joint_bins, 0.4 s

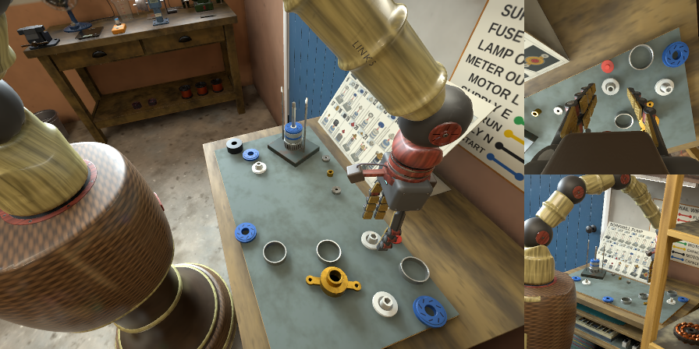R joints 41 40 25 70 0 46 -2, 559 -451 73, 0 0 -100, -63 -78 0, 65. Torso joints 299. Base. Camera 218 -561 555, 36 59 -72, 81 -58 -8

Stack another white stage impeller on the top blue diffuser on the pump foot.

128 129 128 127 128 127 128 126 128 128 128 128
